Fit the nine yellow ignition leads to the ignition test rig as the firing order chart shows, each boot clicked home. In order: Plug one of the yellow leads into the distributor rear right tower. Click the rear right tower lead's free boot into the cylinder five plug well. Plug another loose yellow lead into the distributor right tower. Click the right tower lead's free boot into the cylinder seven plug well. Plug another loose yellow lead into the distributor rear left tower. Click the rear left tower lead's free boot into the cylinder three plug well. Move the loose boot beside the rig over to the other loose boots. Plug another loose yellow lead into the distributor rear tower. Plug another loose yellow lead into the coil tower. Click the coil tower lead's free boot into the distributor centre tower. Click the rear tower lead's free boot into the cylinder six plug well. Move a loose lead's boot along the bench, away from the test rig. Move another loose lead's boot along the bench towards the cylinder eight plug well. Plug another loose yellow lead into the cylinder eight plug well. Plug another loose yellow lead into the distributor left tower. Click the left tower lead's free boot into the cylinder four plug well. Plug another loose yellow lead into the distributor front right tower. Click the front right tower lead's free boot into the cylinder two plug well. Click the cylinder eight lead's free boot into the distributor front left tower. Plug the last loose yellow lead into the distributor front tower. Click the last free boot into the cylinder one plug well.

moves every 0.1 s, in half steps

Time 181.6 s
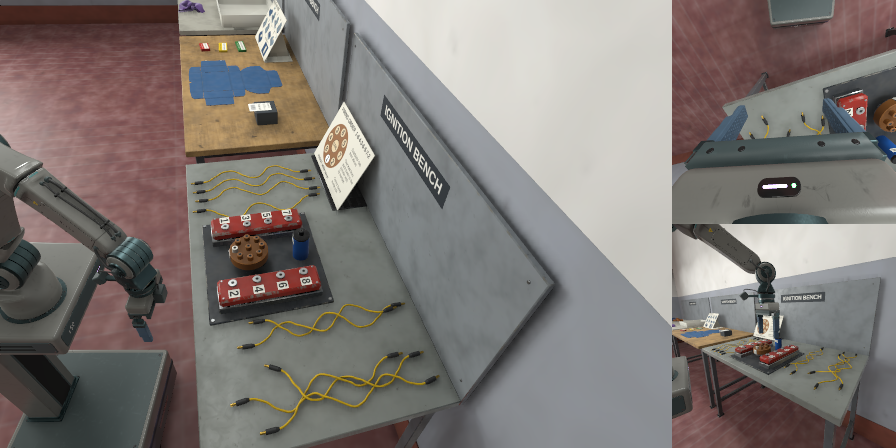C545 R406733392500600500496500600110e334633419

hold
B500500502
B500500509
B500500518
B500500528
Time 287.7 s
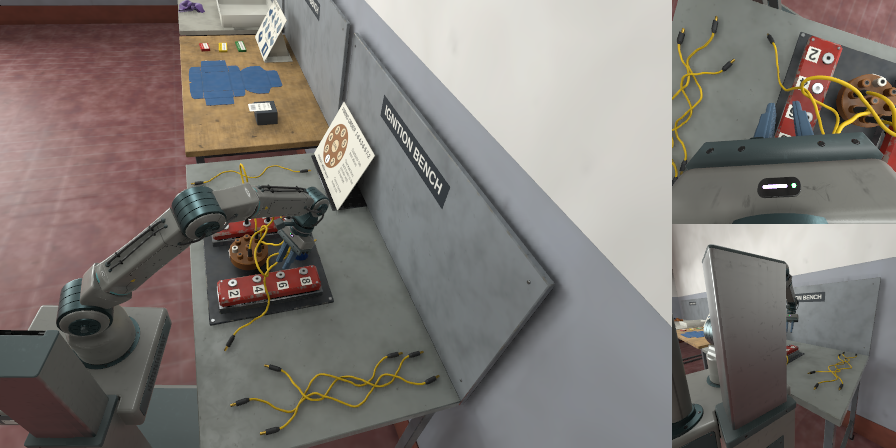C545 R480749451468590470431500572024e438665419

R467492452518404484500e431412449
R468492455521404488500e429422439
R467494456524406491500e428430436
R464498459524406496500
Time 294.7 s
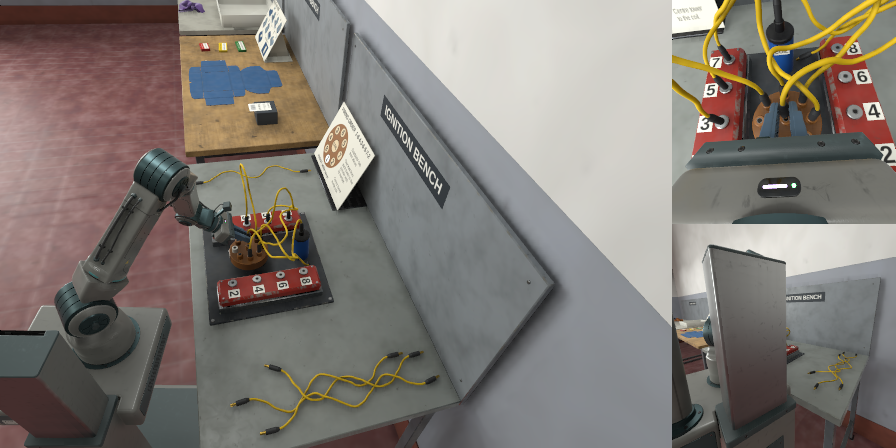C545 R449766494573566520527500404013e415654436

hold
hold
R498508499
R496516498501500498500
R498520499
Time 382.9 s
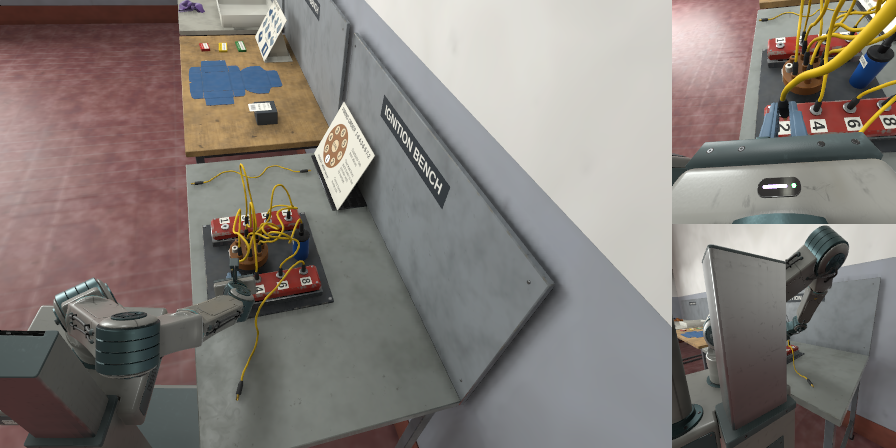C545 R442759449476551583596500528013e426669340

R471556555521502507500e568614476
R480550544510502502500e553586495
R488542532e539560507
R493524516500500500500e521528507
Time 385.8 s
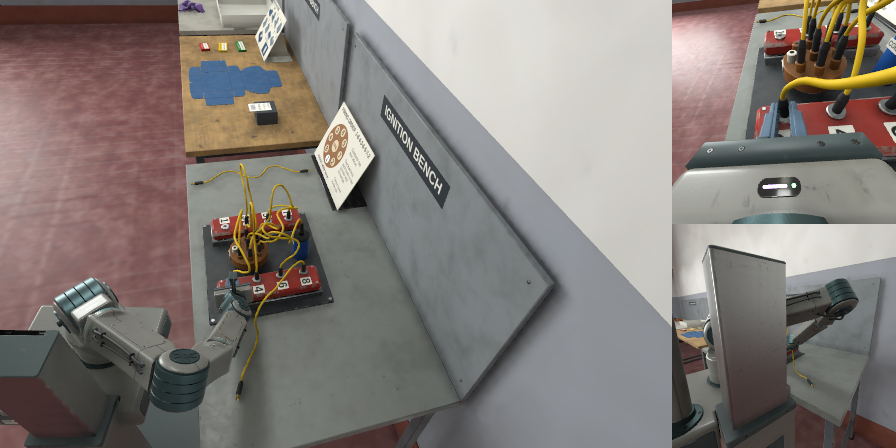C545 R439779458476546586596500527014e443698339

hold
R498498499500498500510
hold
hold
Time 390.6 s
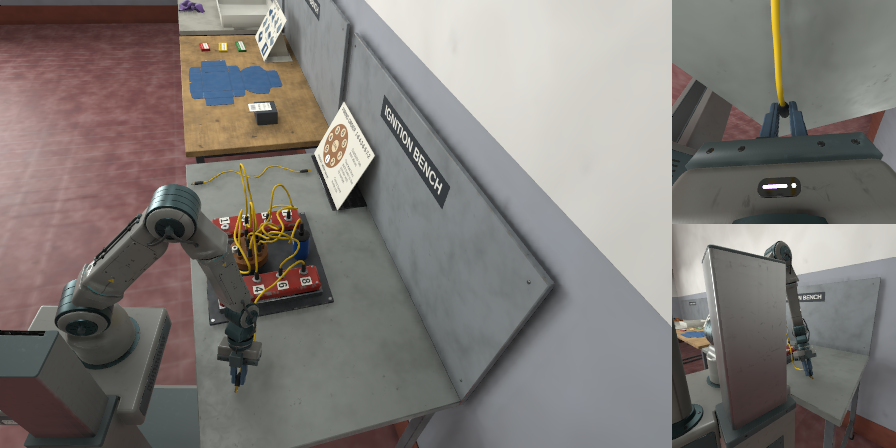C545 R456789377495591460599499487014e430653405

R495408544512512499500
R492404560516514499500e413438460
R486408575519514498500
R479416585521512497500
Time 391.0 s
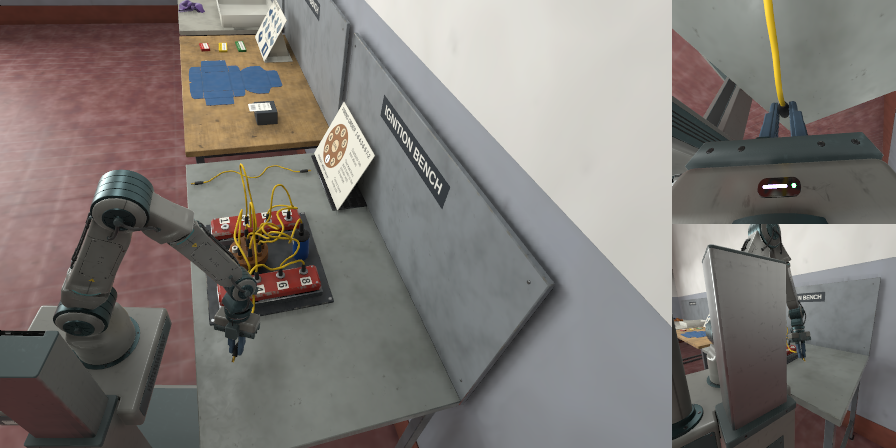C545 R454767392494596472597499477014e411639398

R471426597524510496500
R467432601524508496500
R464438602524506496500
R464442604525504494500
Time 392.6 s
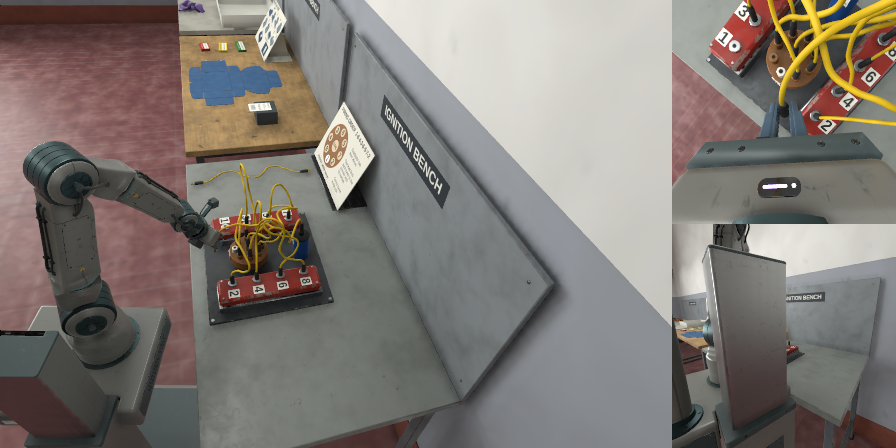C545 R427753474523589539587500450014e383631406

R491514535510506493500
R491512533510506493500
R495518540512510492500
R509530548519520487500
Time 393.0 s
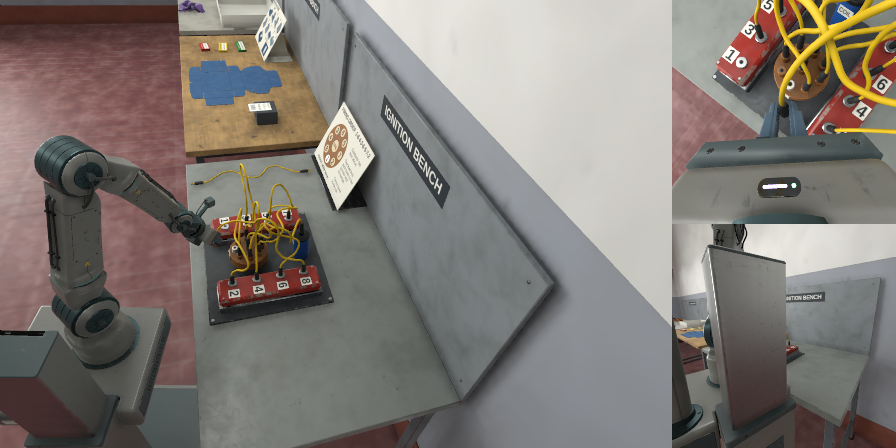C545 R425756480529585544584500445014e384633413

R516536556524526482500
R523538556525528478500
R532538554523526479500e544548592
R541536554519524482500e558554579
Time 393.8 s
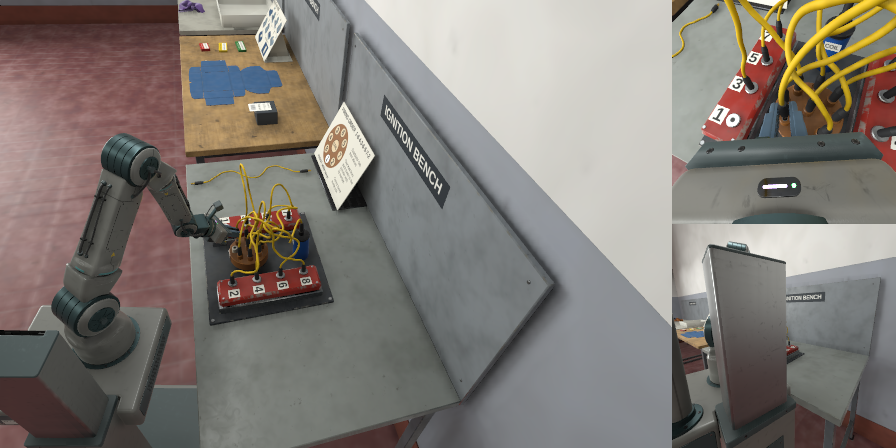C545 R439767501557566550566500425014e399647440

hold
hold
hold
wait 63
R500502500
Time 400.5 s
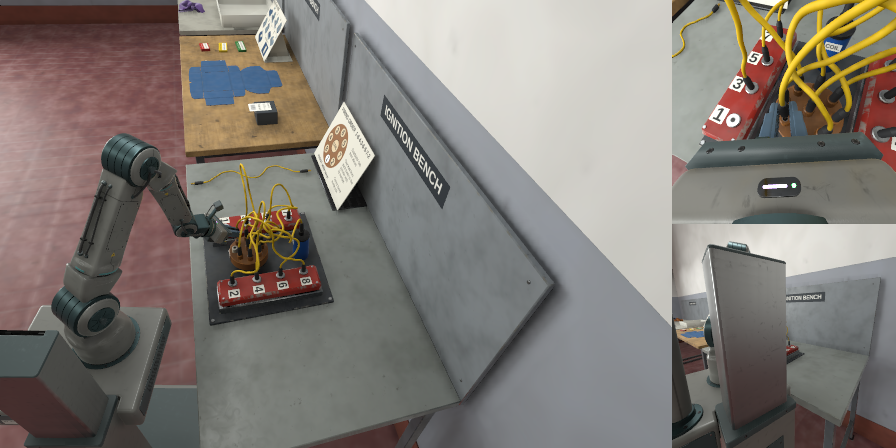C545 R438767501557566550567500425014e399647440

R498506499
R496512498501500498500e515512507
R496516498e522514505
R498516499e522514505
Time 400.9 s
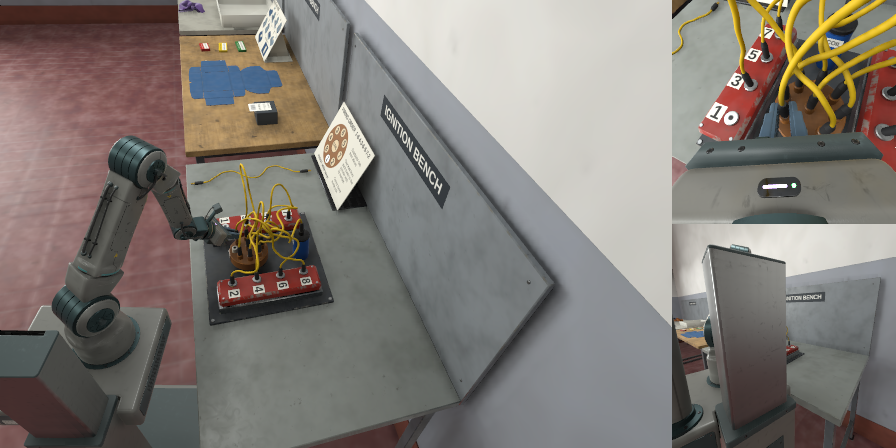C545 R438770500557565550566499425014e402649441

hold
R499504502
hold
hold
R500514500499500502500
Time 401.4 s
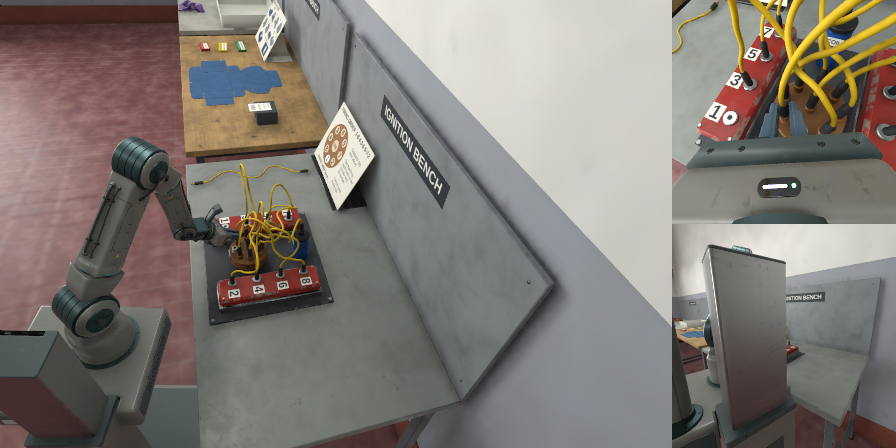C545 R438770500557565550566499425014e403650441

R500524500
R499530502498500505500
R499528502e524516506
R499524502e527518503
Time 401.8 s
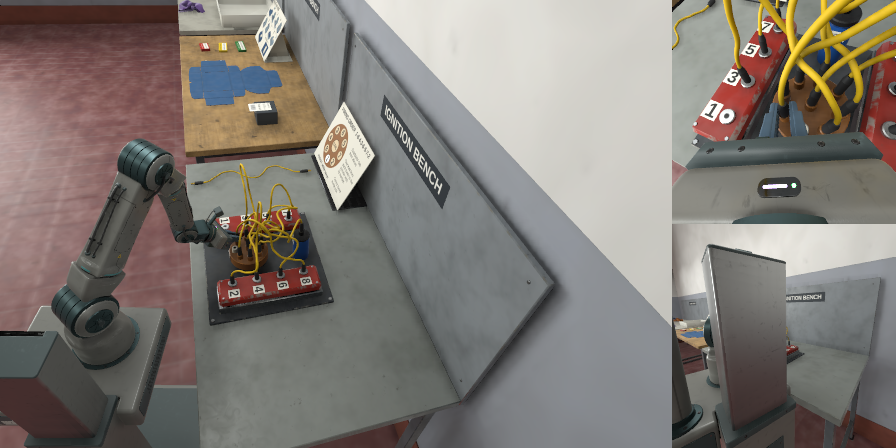C545 R438773500557565550566500425014e406652443

R497520501499500502500e524518504
hold
hold
R497510501
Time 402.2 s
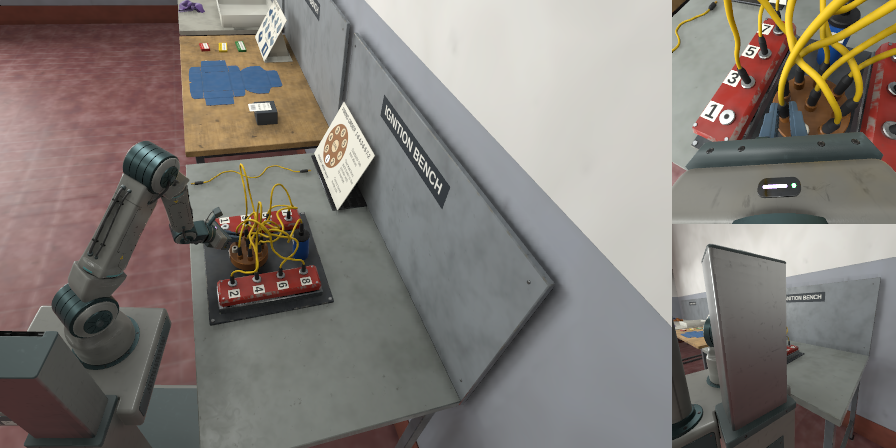C545 R438773500558564551566500425014e408653442

R497500501
R497496501
hold
hold
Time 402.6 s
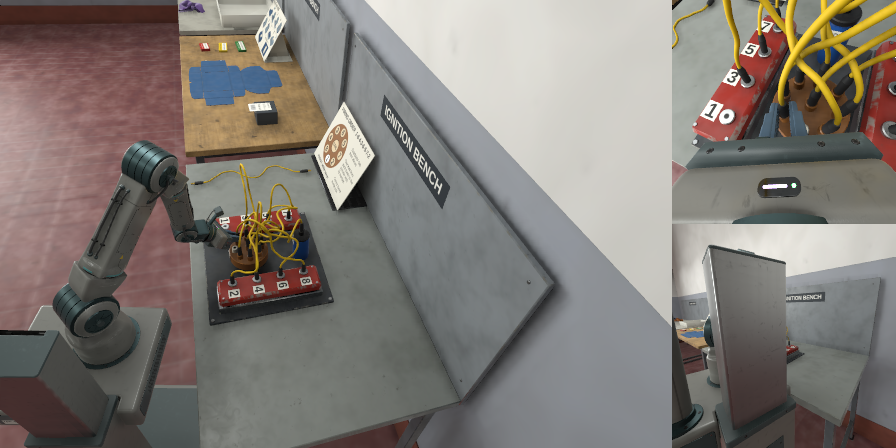C545 R438773501557566550566500425014e407652441

R497496501500500500510
hold
R498498499
hold
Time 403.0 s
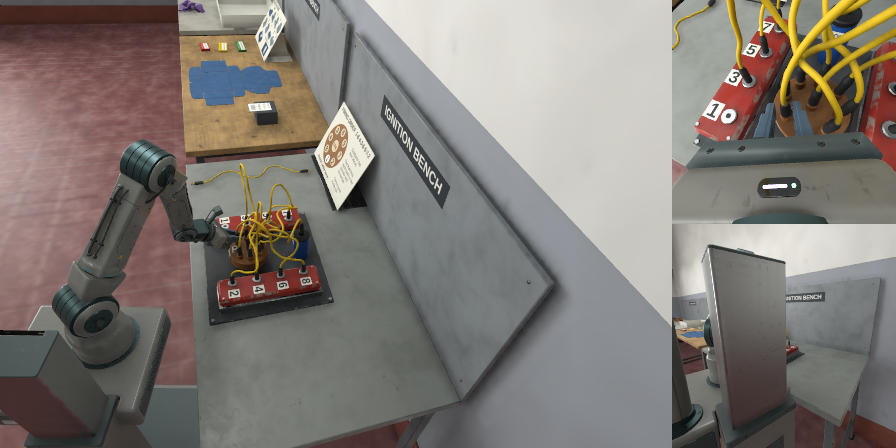C545 R438772501557565550566500425024e407652441

R494490493
R481470483
R470454473499498502500
R465448471497494503500
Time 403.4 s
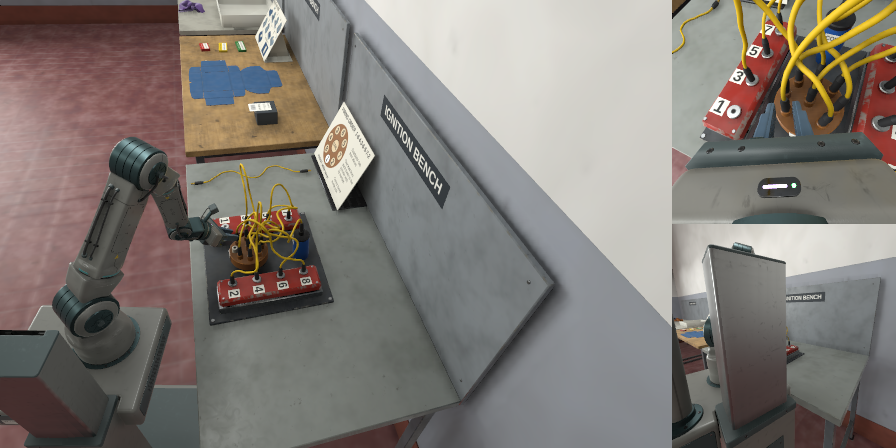C545 R435768498557566550566500425024e402647436

R457452469486478511500
R441456465471456524500
R434466457458438529500
R432480451453428527500
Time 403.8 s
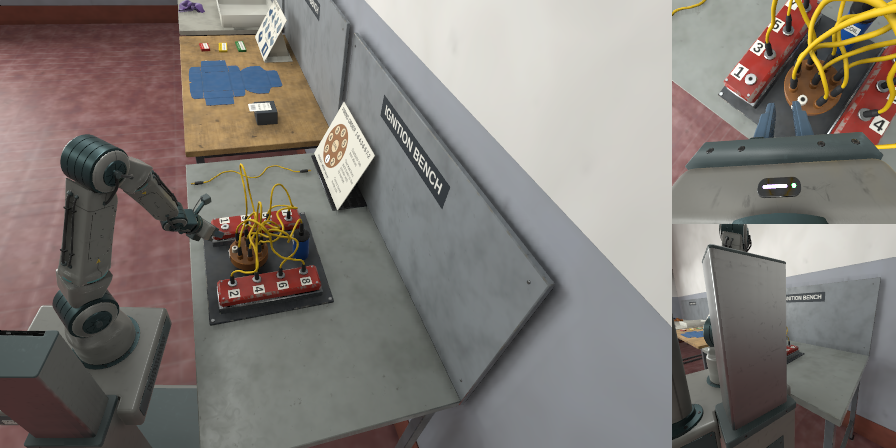C545 R424758491537579550582499442024e389635418

R433494454452422520500
R435500455452420513500
R438504452452420504500e489500504
R441508451453420496500
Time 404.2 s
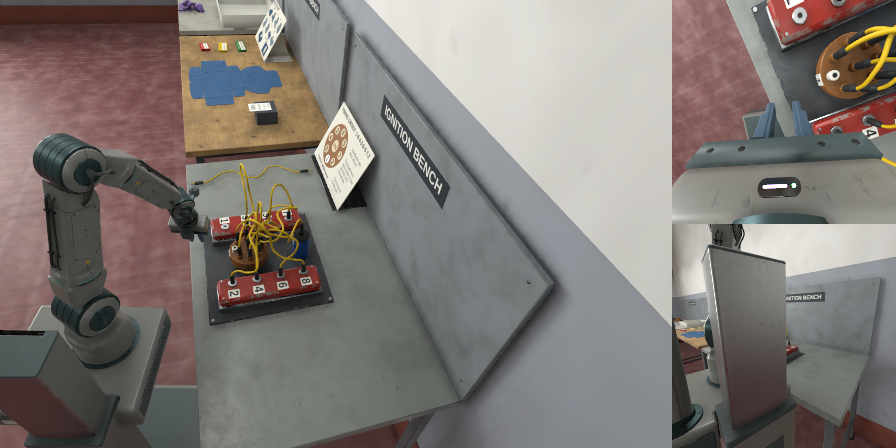C545 R408757479500597525600499505024e382633415

R451508458459430493500
R461506469468446492500
R476504480481466494500
hold
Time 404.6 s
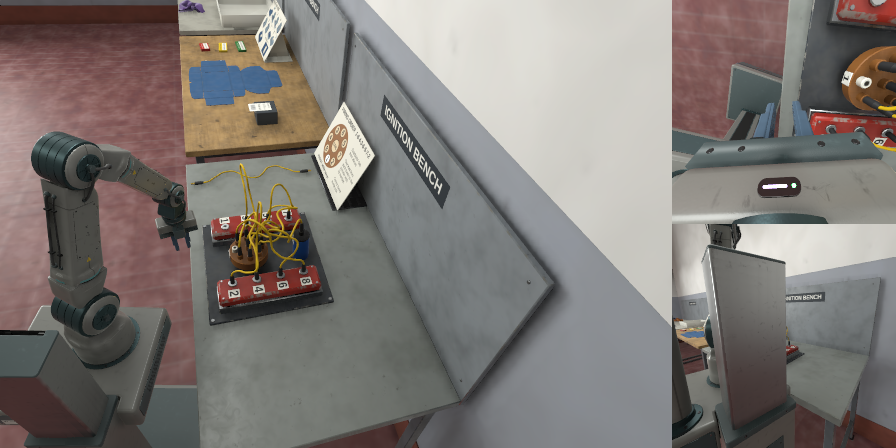C545 R399758472501600501590499544024e380633418

hold
hold
hold
B503500502
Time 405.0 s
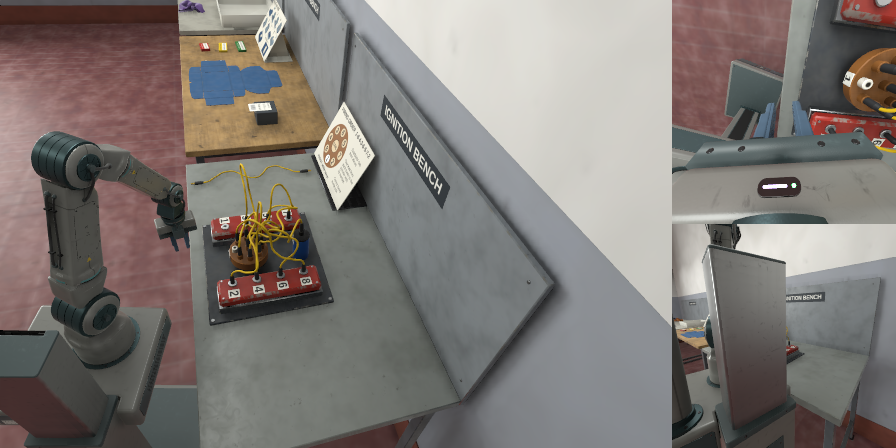C545 R399758472501600501589499545024e380633418

B510500505
B517500509
B524500514
B530501518
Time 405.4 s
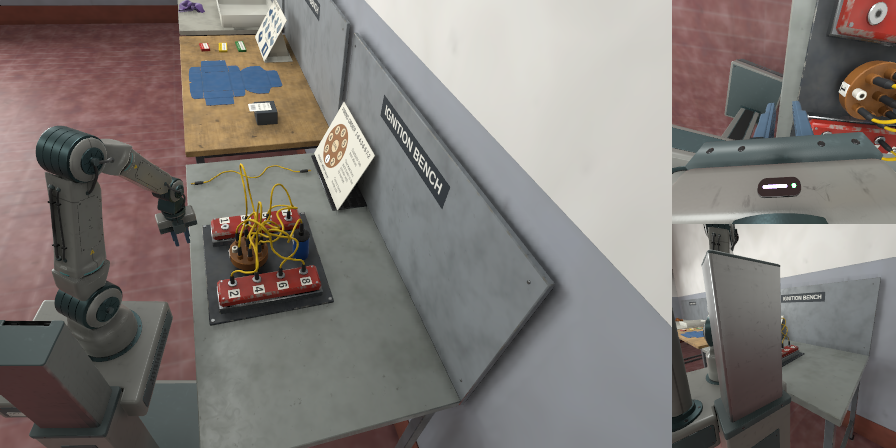C545 R397758479500600501589499547024e379633425

B536501522
B542501523
B548501525
B553502528
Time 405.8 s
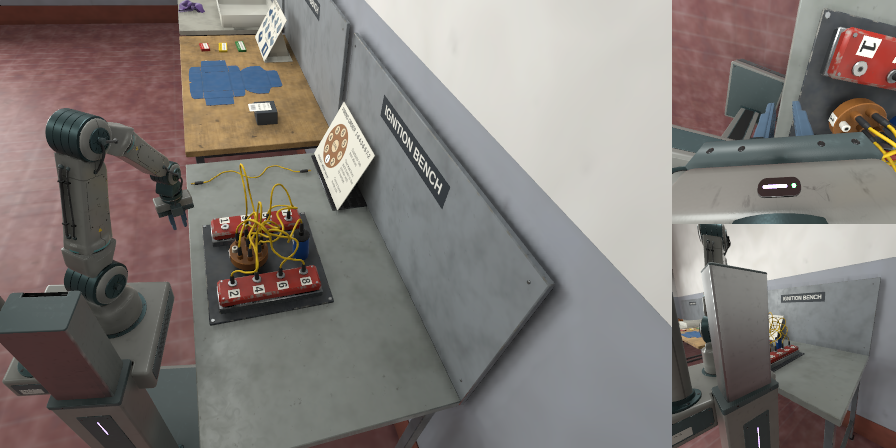C545 R390758498500600501585499552024e375633443

R497500501 B557502530
B561502530
B565502531
B568503534
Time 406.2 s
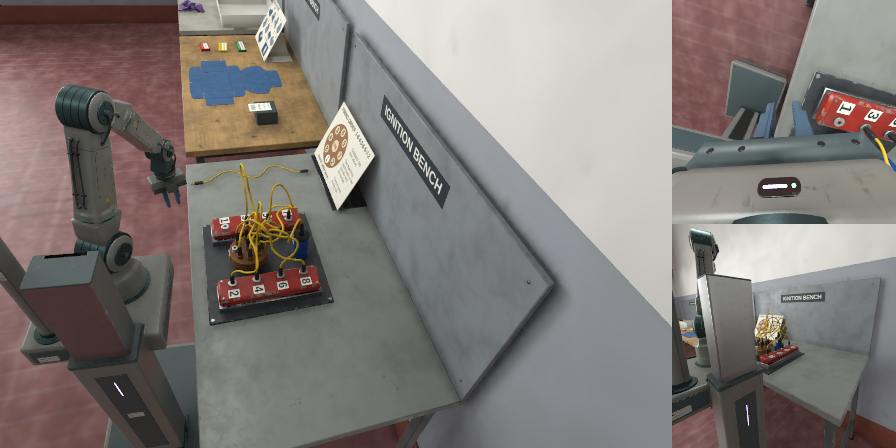C545 R377758526500600501580499560024e367633470

B570503535
B571503534
B572503533
B573503534
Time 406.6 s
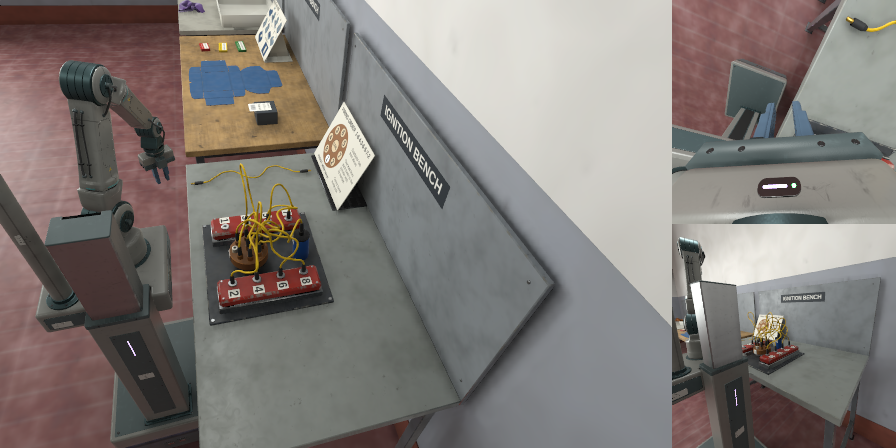C545 R358758557500600501573499568024e354633500

B572503534
B571503533
B569503532
B567502530
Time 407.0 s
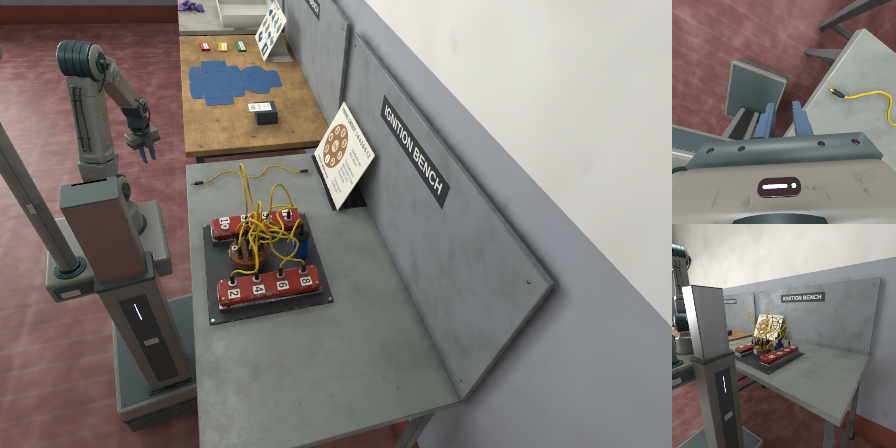C545 R336758586500600501566499575024e339633528

B563502529
B560502528
B556502527
R500500500 B551502524
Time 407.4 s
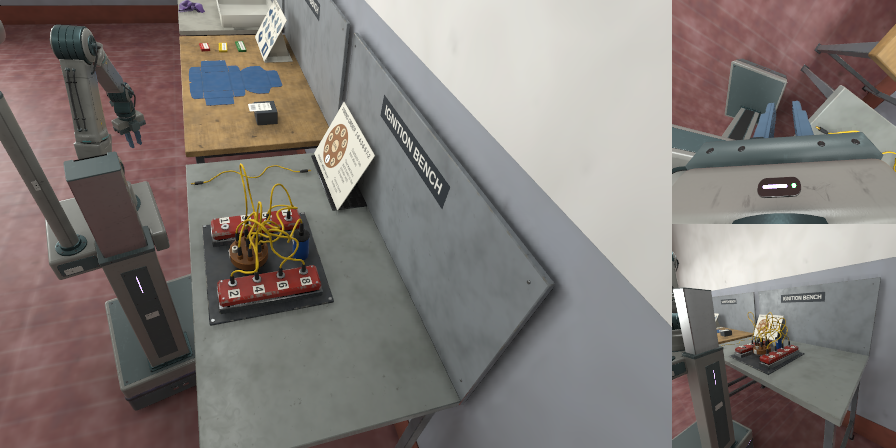C545 R318758606500600501559499580024e324633552

B546501521
B540501518
B534501515
R503500499 B528501513
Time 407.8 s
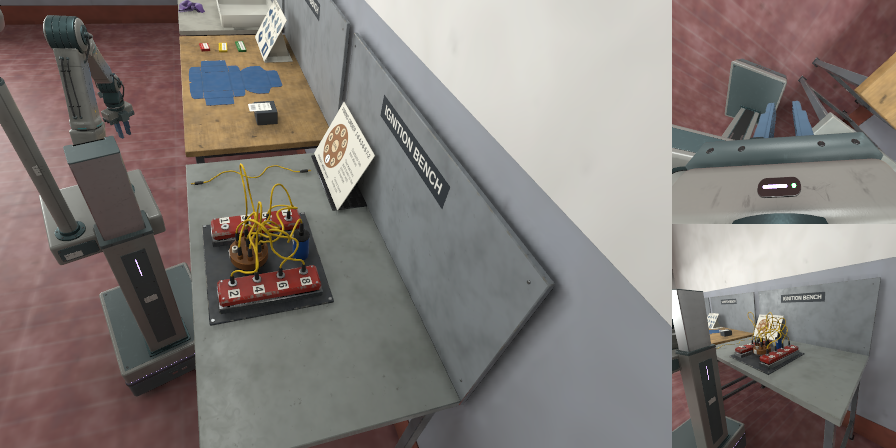C545 R301758623500600501554499584024e312633567

B521501509
B514501506
B507501504
B502501501
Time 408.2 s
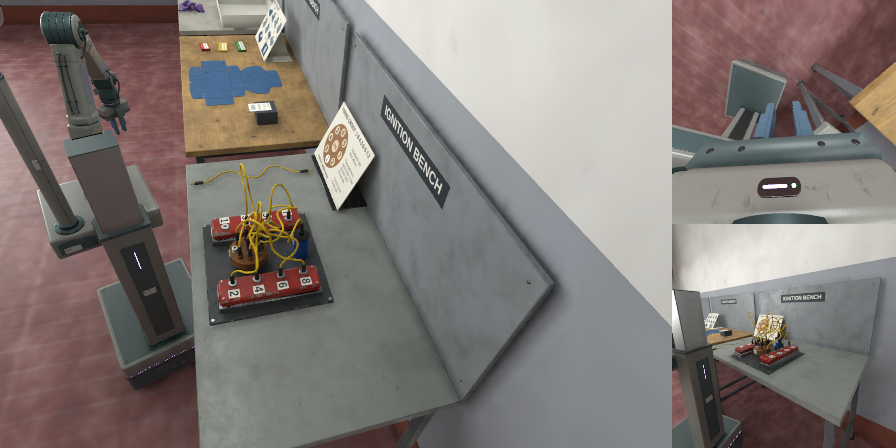C545 R296758628500600501552499585024e307633572

B500501495
B500501488
B501501480
B502501472
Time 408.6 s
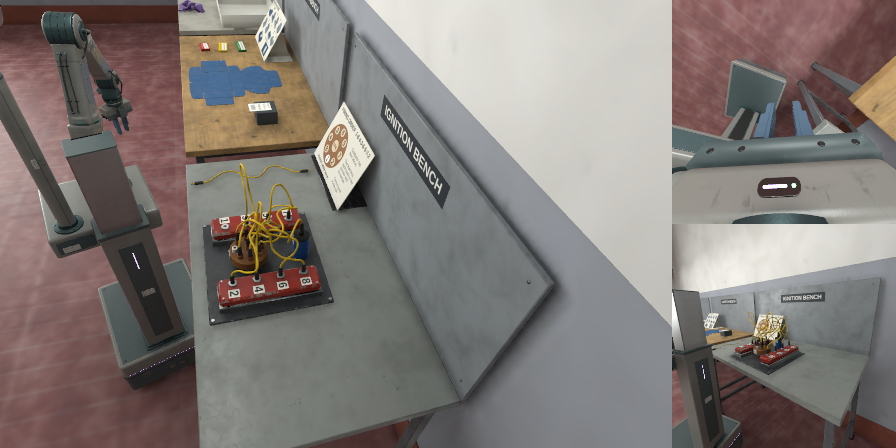C545 R299758629500600501555499584024e309633573

B502501464
B502500457
B502500452
B502500446
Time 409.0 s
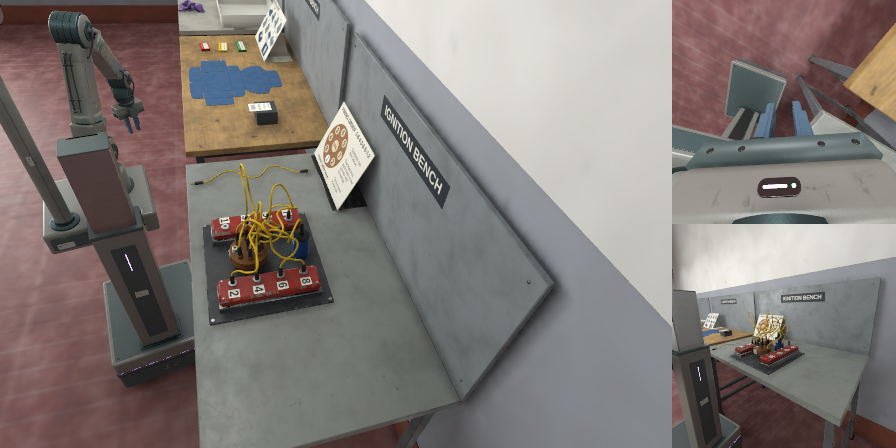C545 R310758632500600501565499576024e313633574

R502500501 B503500440
B503500435
B503500430
B504500426
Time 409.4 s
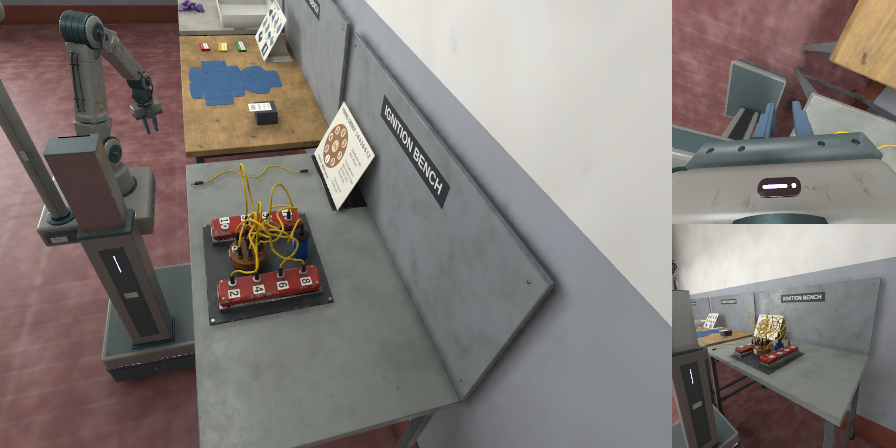C545 R329758632500600501578499563024e321633576

B504500423
R500500500 B504500419
B504500416
B504500415
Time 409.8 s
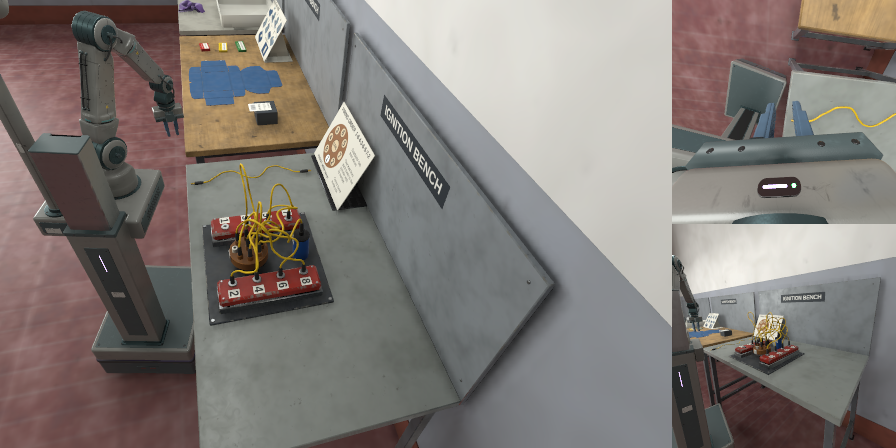C545 R352758629501600501591499542024e331633575

B504500414
B505500414
B505501414
B504501415
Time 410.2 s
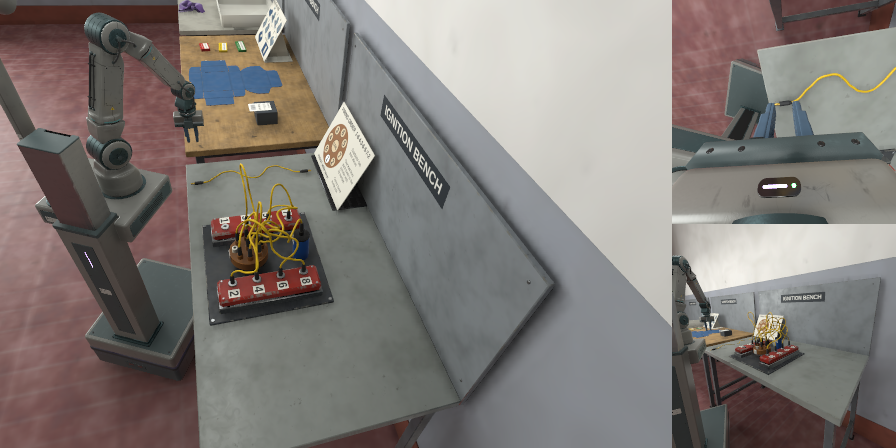C545 R372758620501600500598499521024e341633573

B504501416
B504501419
B504501422
B504501425
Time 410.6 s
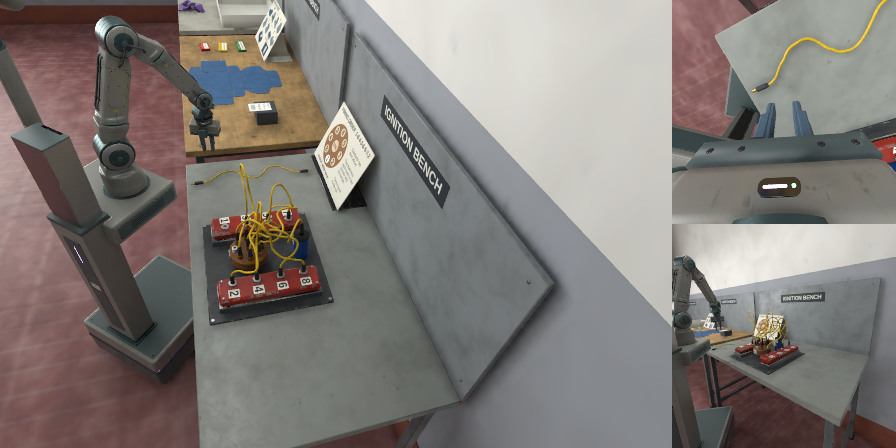C545 R391758606501600500600499497024e349633568

B504501429
B504501434
B503501439
B503501444
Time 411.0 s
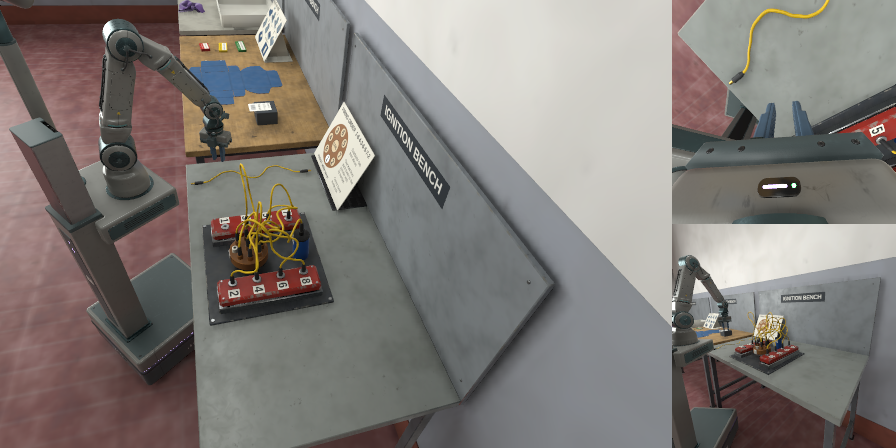C545 R405758590501600500597499475024e355633562

B503501451
B503501458
R499500502 B502501464
B502501471
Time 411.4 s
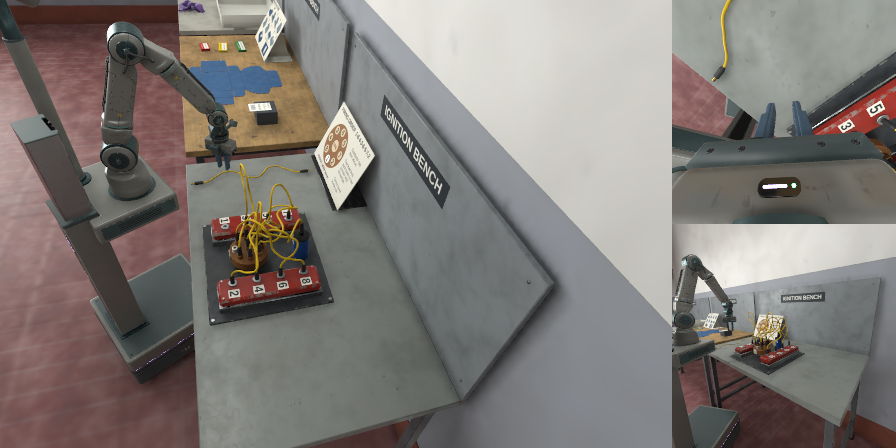C545 R412758578501600500592499462024e358633558

B502501479
B501501487
R499500502 B501501494
hold
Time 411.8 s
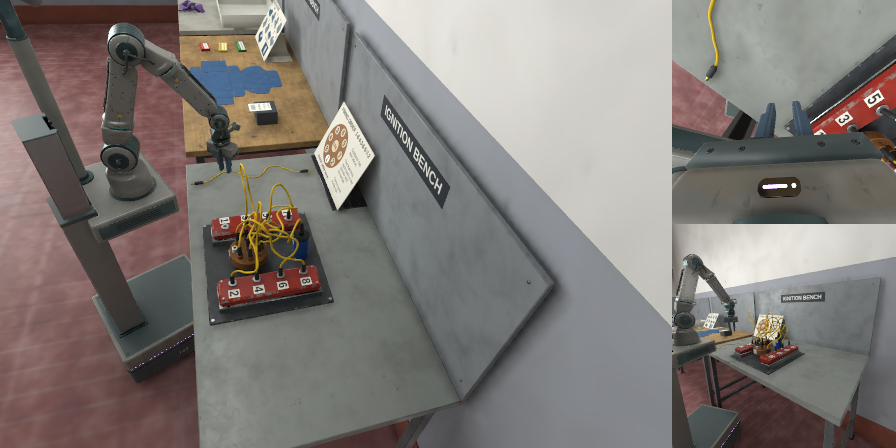C545 R414758574501600500591499458024e359633557

hold
hold
hold
R476506520489516506500 B500500500
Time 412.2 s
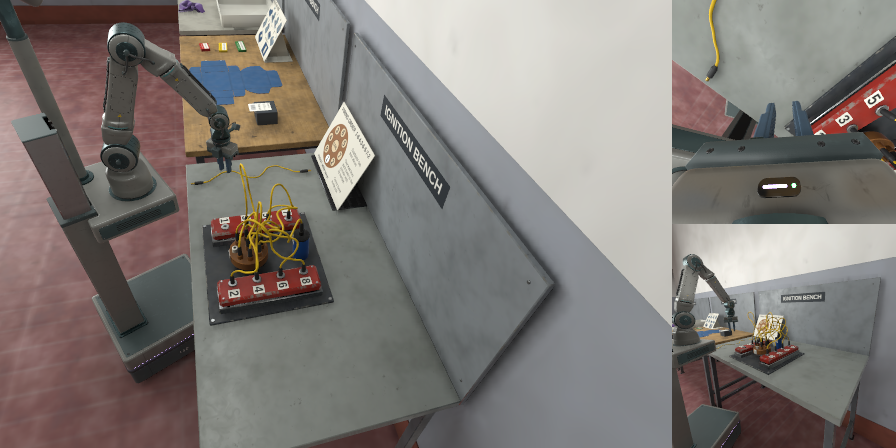C545 R414758575501600500591499458024e359633557

R452514538479532512500
R445516543478536514500
R450516539480534515500
R451516535482532516500
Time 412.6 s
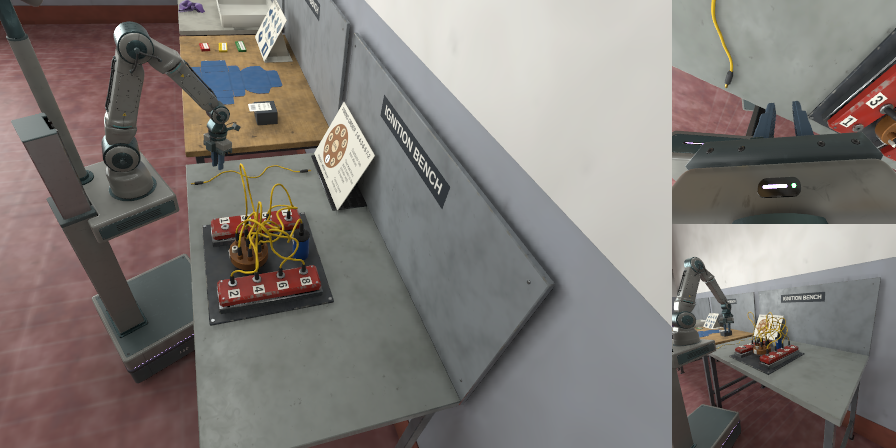C545 R403761583489598486578500437024e362635565

R453516536482532516500e515516555
R454518534484530517500e503520576
R455520532485528518500e493524587
R456520533487530518500e491528588
